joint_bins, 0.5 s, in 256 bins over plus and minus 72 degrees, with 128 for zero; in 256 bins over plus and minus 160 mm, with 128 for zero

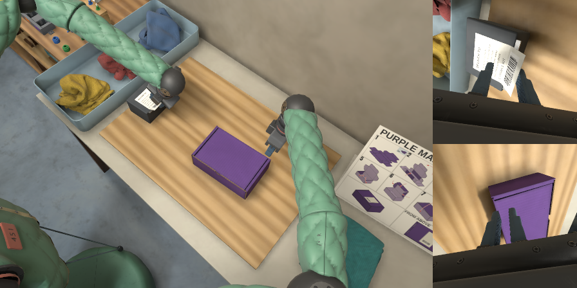R joints 93 42 -104 87 106 -83 122, 834 -238 166, -23 10 -97, -96 -19 21, 15. L joints 98 35 -119 107 83 -94 -99, 715 217 112, -8 49 -87, 14 -85 -50, 38. Torso joints 696. Base. Camera 376 -477 1108, 32 35 -88, 72 -69 -1

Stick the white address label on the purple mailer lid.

128 128 128 128 128 128 128 35 128 128 128 128 128 128 128 0 128 128 128 128
